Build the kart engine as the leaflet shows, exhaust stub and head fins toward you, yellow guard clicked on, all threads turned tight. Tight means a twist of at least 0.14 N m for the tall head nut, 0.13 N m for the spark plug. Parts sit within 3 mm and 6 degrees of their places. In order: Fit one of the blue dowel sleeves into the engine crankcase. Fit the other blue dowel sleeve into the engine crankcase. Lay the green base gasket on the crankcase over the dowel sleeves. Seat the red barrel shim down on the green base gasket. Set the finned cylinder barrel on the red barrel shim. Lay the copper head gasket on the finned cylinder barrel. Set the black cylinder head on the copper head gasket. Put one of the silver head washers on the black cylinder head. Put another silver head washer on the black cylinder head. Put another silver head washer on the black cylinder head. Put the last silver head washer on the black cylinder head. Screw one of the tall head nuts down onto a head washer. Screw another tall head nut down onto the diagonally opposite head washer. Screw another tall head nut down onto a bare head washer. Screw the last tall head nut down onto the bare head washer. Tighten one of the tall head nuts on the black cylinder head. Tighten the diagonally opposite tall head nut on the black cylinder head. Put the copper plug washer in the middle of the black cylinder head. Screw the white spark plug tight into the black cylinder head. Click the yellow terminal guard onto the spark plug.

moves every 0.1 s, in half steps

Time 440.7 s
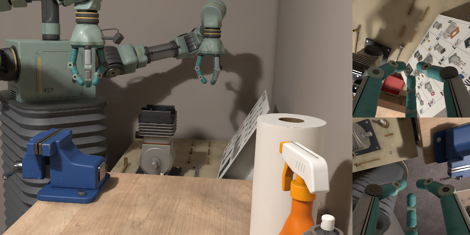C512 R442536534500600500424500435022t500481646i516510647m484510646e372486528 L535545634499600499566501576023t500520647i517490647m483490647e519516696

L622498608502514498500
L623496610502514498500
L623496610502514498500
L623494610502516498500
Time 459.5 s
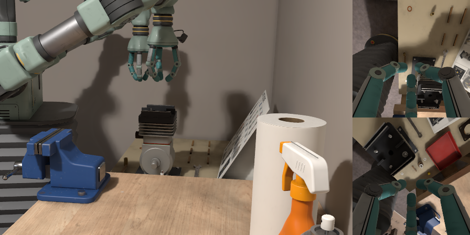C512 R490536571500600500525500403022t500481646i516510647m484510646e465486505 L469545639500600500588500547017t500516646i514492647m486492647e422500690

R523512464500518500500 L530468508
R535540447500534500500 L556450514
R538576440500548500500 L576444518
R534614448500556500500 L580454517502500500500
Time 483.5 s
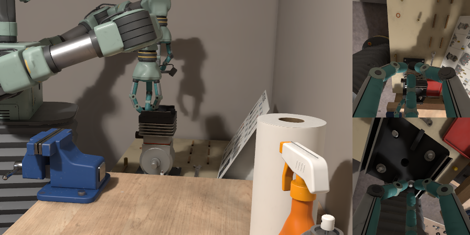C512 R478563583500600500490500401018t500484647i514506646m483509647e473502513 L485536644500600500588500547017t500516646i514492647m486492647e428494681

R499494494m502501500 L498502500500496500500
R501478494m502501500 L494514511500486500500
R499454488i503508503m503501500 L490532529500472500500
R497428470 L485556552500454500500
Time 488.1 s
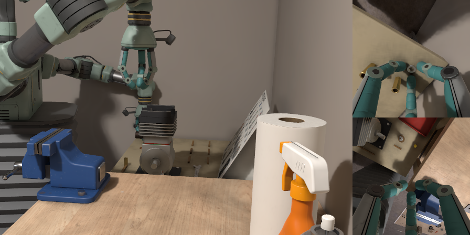C512 R476536529500600500489500401016t500484647i514509647m486508646e450490465 L469620712501600500419500559024t500520646i517490647m483490647e400544708

Li500499500
Lt500495500i496502500m505503500
hold
Lt500495500i496502500m505503500
Lt500495500i495503500m505503500
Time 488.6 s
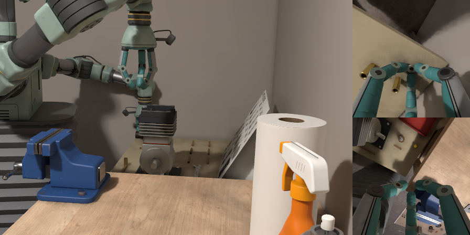C512 R476536529500600500489500401016t500484647i514509647m486508646e450490465 L469620712501600500419500559014t500515646i513492647m487493647e400544708

Lt500495500m505503500
Lt500495500i495503500m505503500
Lt500495500i495503500m505503500
Lt500495500i495503500m506503499
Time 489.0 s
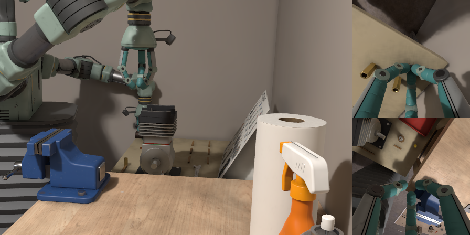C512 R476536529500600500489500401016t500484647i514509647m486508646e450490465 L469620712501600500419500559004t500509647i509495647m492495648e400544708

R498498498 Lt500501500i494503499
Lt500497498i496502497m505503497
Lt500494496i492504494m509505494
Lt500490495i488506492m513507492
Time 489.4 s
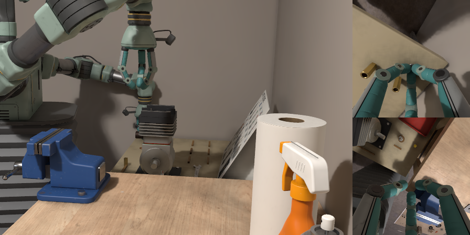C512 R476536529500600500489500401016t500484647i514509647m486508646e450490465 L469620712501600500419500559003t500510647i509495647m493496647e400544708

Lm513507492
hold
hold
L498480498
L498456498500504500500
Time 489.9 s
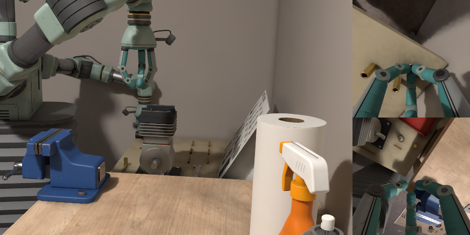C512 R476536529500600500489500401016t500484647i514509647m486508646e450490465 L469619712500600500419500559003t500510647i509495647m493496647e400544708

L498416498500520500500
L498382498500540500500
L497354497500566500500
L497340497500584502500
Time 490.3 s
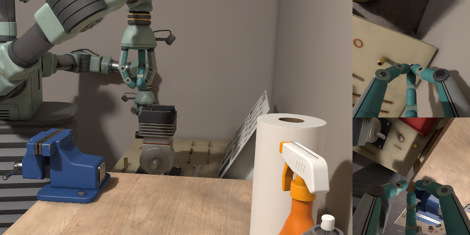C512 R476536529500600500489500401016t500484647i514509647m486508646e450490465 L469602712501600500434500575003t500510647i509495647m493496647e398538709

L497334497500598502500e505420497
L497332497500604502500
L501332494500610502500
L503332487500612500500
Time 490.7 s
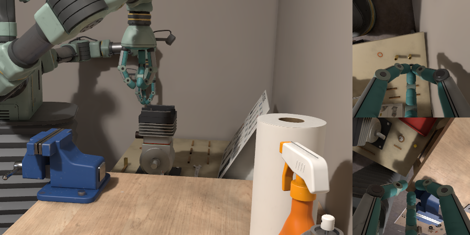C512 R476536529500600500489500401016t500484647i514509647m486508646e450490465 L469576711500600500483500599003t500510647i509495647m493496647e398526709

L512342471502618500500
L521356454502622500500
L534378429502626502500
L544398410502626502500
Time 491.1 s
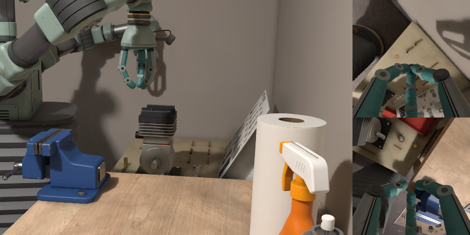C512 R476536529500600500489500401016t500484647i514509647m486508646e450490465 L473555704501600500546500589003t500510647i509495647m493496647e402513705

L556424389502624502500
L564448373500622502500
L572470361500618502500
L574484355500614500500
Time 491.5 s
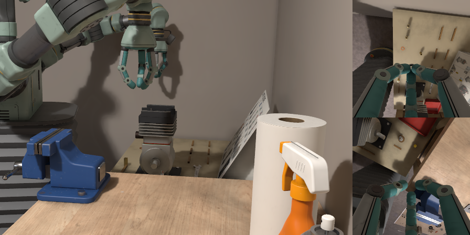C512 R476536529500600500489500401016t500484647i514509647m486508646e450490465 L483547686500600500591500542003t500510647i509495647m493496647e413504697

L571496349500610500500
L565502347500608500500
L555506342500610500500
L547510340500610500500
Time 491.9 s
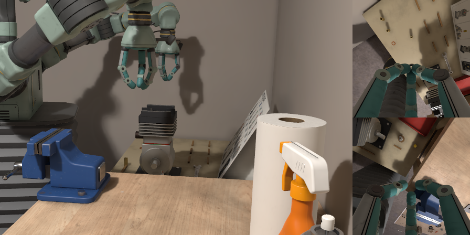C512 R476536529500600500489500401016t500484647i514509647m486508646e450490465 L494547662500600501599500485003t500510647i509495647m493496647e426501686

L538514338500612500500
L528518338500612500500
L517522336500612500500
L509526336500612500500
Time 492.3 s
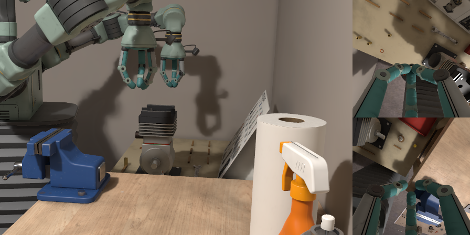C512 R476536529500600500489500401016t500484647i514509647m486508646e450490465 L499550637500600501572500431003t500510647i509495647m493496647e437499674

L499528336498610500500
L491532340498608500500
L485532348498604500500
L481530359500596500500
